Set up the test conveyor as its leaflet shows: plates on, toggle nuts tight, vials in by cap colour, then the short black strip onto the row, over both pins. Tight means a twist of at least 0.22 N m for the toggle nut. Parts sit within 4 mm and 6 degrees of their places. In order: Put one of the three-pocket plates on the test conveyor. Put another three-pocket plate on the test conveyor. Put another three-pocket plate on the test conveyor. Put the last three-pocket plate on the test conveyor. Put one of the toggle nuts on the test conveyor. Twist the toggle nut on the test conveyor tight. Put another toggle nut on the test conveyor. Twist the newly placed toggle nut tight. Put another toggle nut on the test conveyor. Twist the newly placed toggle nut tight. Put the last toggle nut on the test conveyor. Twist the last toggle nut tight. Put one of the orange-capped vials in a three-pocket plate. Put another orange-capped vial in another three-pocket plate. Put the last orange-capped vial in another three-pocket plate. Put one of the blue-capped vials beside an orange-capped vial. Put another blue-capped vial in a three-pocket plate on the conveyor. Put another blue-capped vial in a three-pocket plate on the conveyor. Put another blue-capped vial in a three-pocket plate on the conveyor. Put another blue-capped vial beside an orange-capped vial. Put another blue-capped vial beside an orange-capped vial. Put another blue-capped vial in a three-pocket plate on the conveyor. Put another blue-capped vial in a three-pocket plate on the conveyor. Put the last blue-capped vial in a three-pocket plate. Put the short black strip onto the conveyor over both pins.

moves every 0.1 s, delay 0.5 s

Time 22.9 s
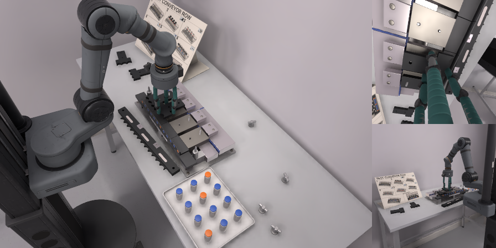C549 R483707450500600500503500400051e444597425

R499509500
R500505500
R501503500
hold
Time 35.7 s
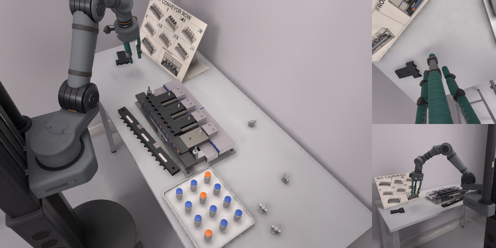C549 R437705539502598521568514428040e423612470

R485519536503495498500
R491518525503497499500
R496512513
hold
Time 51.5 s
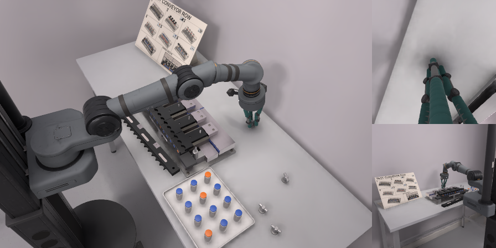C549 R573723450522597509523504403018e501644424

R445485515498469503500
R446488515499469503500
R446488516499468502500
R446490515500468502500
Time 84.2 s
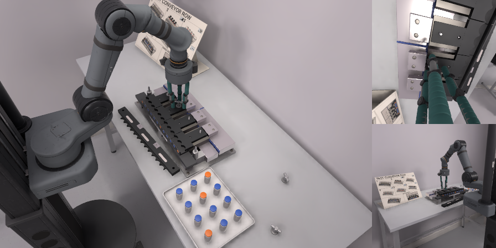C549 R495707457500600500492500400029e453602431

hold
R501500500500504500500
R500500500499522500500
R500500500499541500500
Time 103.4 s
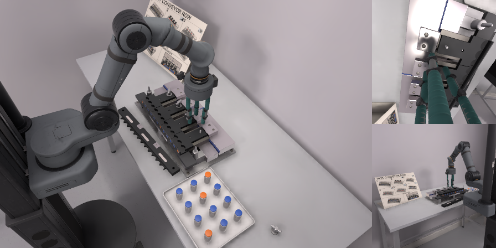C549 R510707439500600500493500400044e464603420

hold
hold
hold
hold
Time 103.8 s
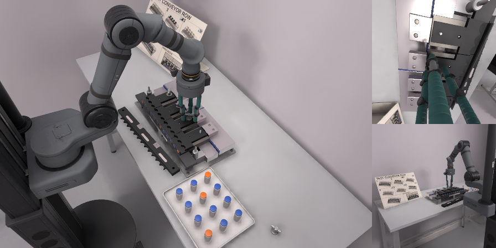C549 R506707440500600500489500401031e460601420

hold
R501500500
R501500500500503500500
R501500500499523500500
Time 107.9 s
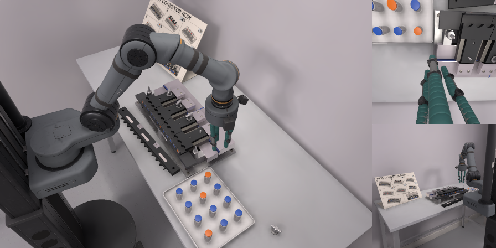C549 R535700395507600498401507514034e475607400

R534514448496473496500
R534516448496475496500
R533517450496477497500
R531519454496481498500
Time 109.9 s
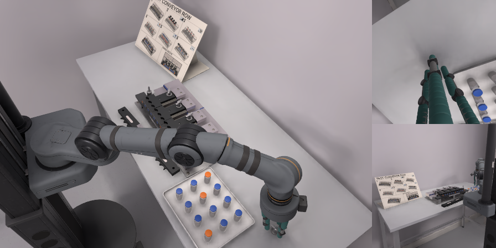C549 R574725335518598495436508424034e505648357

R501500500500500500466
hold
hold
hold
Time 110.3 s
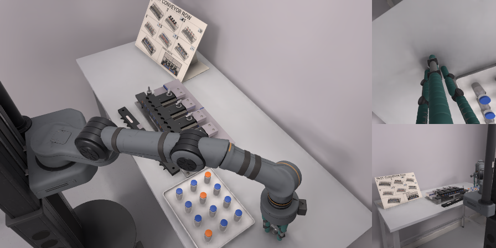C549 R574727335518598494435508424034e505651357

hold
hold
hold
hold
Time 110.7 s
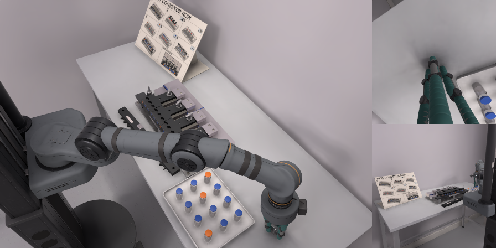C549 R575727335518598494435508424020e505651357

hold
hold
R496486505500497500500
R491472512500493500500
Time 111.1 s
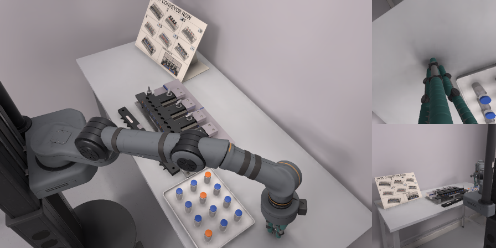C549 R575727335518598494435508424018e505651357

R483464526499487501500
R475468538499482503500
R471474546498476503500
R468478548498472503500
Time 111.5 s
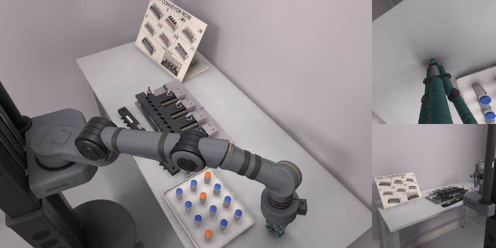C549 R574726336518598495436508423018e505648357

R466482549499470503500
R467485548499469504500
R469488547499468503500
R471489546500468502500
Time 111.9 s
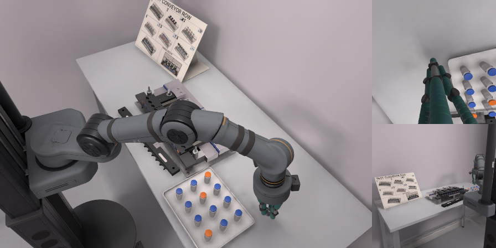C549 R565712350518598497458505409018e497627367

R470490546500468502500
R470491546500468502500
R470492547500468501500
R469493549500469500500
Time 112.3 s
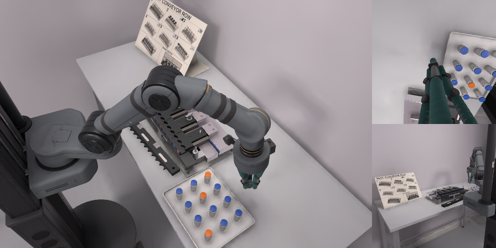C549 R551706370516599502502502400018e486612377

R467494551500470500500
R466495552501471500500
R469497548501475499500
R472500543501479499500
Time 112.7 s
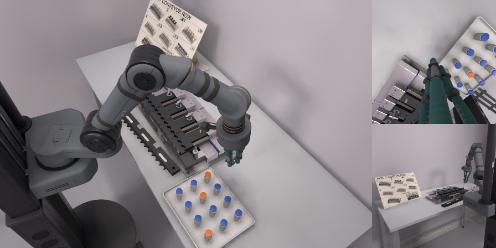C549 R539702390512599508547501412018e476605385

R477504534501486500500
R483507525501491500500
R491505514501495500500
hold
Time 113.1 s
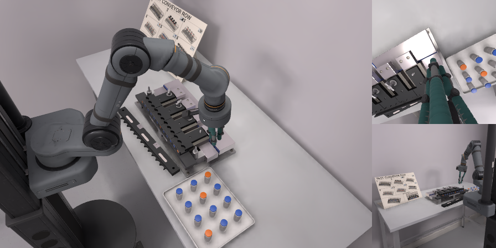C549 R525700412510599513579500439018e466600393

R500500500
hold
hold
R499502500
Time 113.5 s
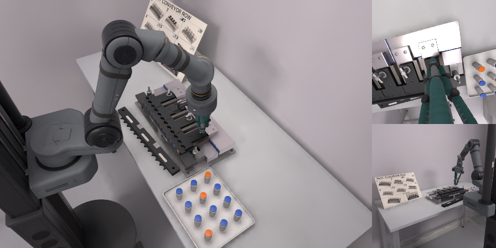C549 R517702423509599515588499452018e463599397

R498504500500501500500
R499506500
R501506501
R501504501
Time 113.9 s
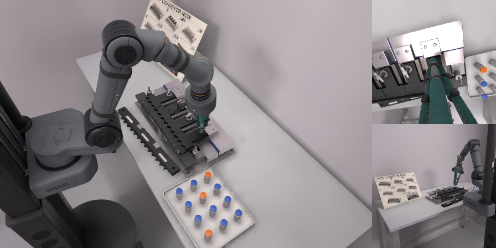C549 R517702423508598515588500452018e463599397

R500503500
hold
hold
hold
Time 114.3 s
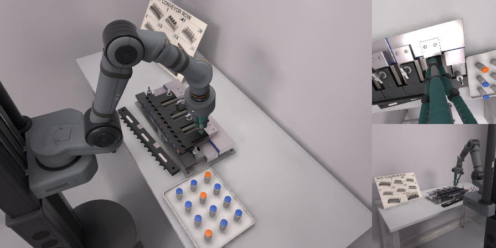C549 R517704423508598515587500451018e464599397

R500503500
R500505500500503500500
R499504500500519500500
R499501500499537500500
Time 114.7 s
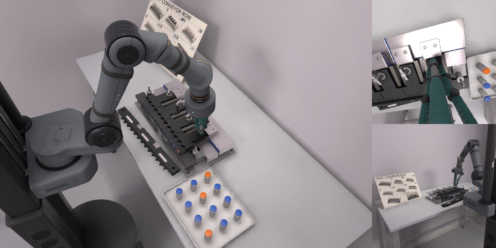C549 R517705423508598515587500451018e464600398

R499501500499545500500
R499501500499547500500
R499501501499547500500
R499501501500544500526
R499501501500528500500
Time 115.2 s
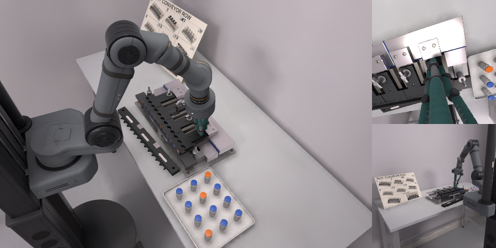C549 R517707423511598514576501436018e463599400

hold
hold
R500500500500500500500
hold
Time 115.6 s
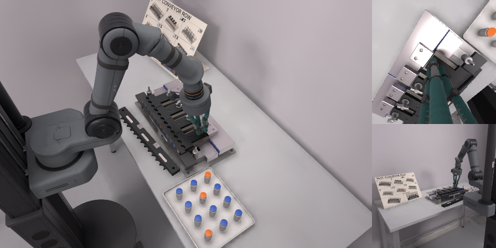C549 R516707423518598503518500402018e459598408

R501500501500500502500
R504499504499499510500
R508499509499499517500
R508500515500499514500
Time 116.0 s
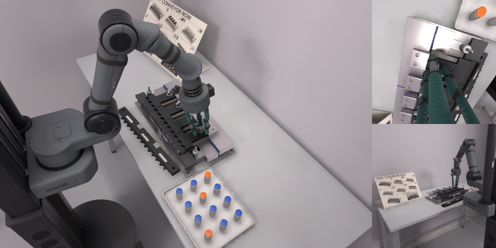C549 R516707423518598500502500400044e459599409

R506500520
R513499518
R517500513
R519500504
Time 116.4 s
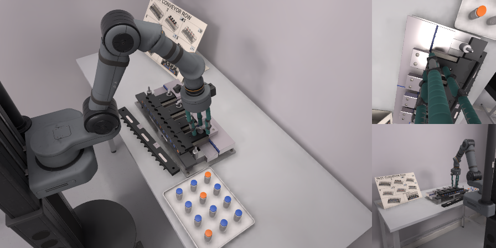C549 R517706424509600500502499400044e467602410

R520500497
R525500490
R526501484
R503501472
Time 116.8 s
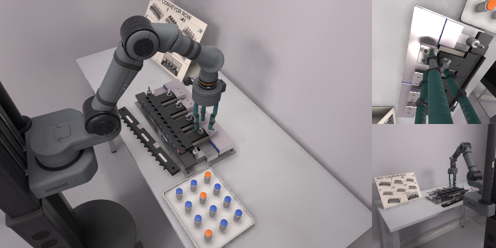C549 R521706431499600499502499400044e473606414

R476500467
R464498488
R468498516
R482500530
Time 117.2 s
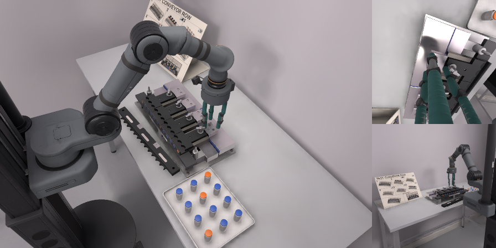C549 R530706429499600500503500400044e480610412

R497501526
R508501518
R515500513
R519500506
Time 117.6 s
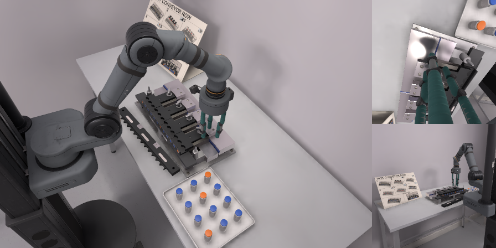C549 R521706421500600501503501400044e471604409

R521501498
R525501490
R525500484
R504500472
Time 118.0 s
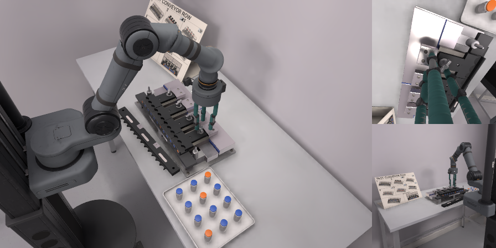C549 R520706430499600499503499400044e473606414

R476500467
R465498488
R469498517
R483501530
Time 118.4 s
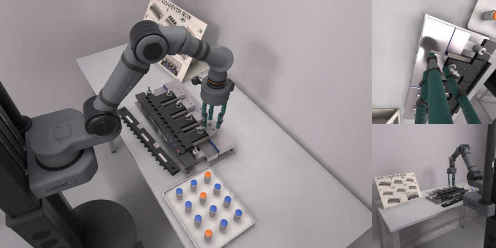C549 R530706429500600500503500400044e480610412

R496501527
R508501519
R515500513
R518500505
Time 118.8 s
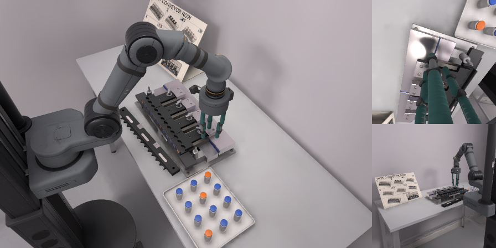C549 R521706421500600501503501400044e471604409

R520501497
R525500490
R526500484
R503501472
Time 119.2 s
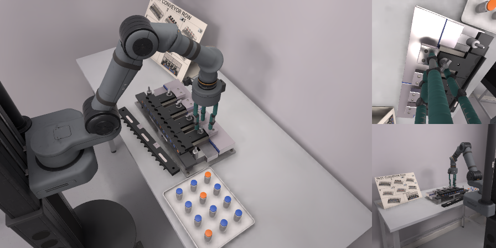C549 R521706431500600500503500400044e473606414

R476500467
R464498488
R468498517
R482501530
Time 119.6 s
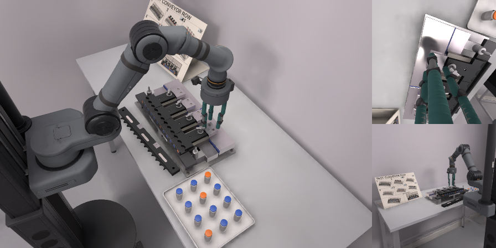C549 R530706429500600500503500400044e480610412

R497501526
R508501518
R515500513
R519500506
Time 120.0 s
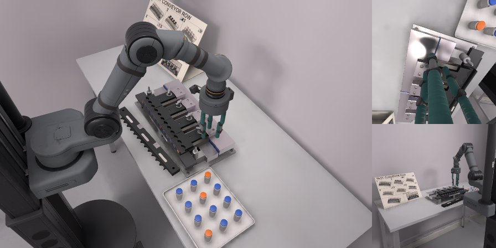C549 R521706421500600501503501400044e471604409

R520500498
R525501490
R526501484
R503500472
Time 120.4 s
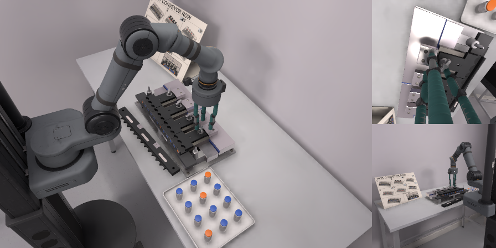C549 R521706430499600499502499400044e473606414

R476500467
R464498488
R468498517
R483501530
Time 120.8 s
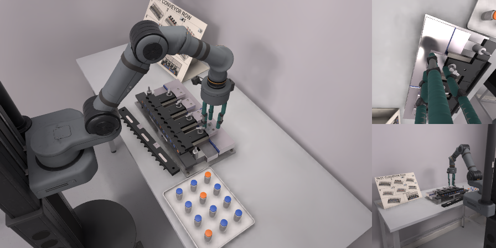C549 R530706429499600500503500400044e480610412

R497501526
R508500518
R515500513
R518501506
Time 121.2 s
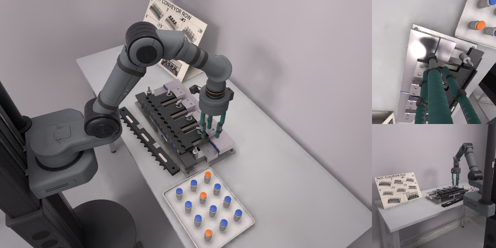C549 R521706421500600501503501400044e471604409

R521501498
R526500490
R526500484
R503501472
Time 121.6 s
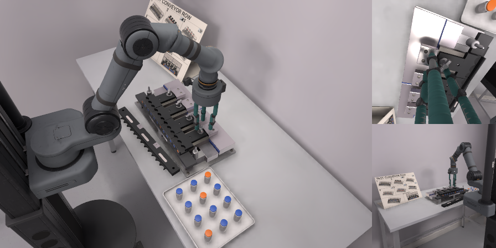C549 R520706430499600500502500400044e473606414

R478500465
R476498475
R489498490
R500501500
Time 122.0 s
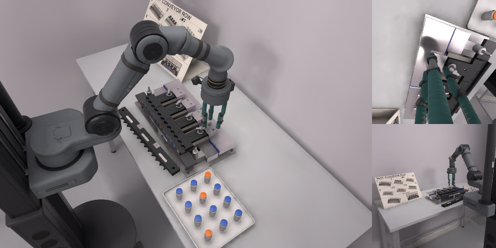C549 R530706429499600500503500400044e480610413

hold
hold
hold
R499500500
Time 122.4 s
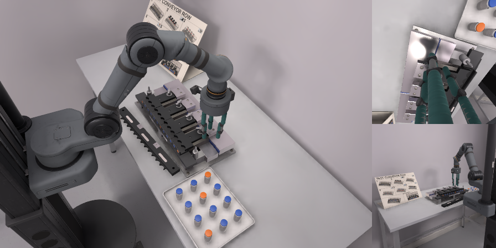C549 R524706418501600500503500400044e474605406

hold
hold
hold
R489500511500501500500
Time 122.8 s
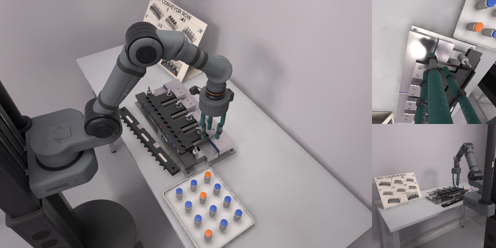C549 R525706418500600500503500400044e474605407

R479501520
R478501515
R485500503500500500460
R494500496500500500460
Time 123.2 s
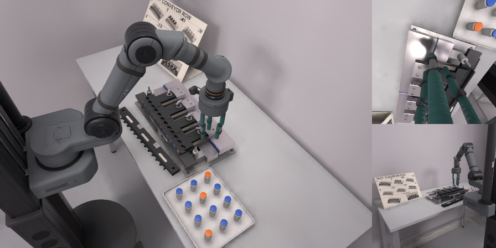C549 R524706418500600500503500400044e474605407

R498500497500500500460
R499500500500500501463
hold
hold
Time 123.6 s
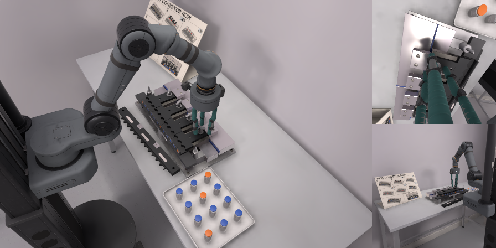C549 R517707423500600500502500400043e468603410

hold
hold
R501500500500504500500
R500500500500522500500
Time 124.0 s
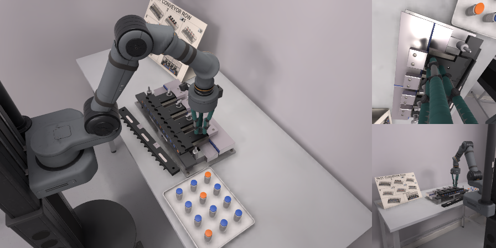C549 R516707422500600500502500400019e468602409

R500500500499542500500
R500500500499551500500
R500500500499553500500
R500500500499553500500
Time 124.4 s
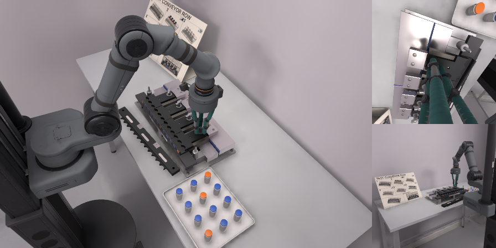C549 R516707423499600501500501400018e468603409

R500500500499554500500
R500500500499553501500
R500501500499554501500
R500501500499554501500
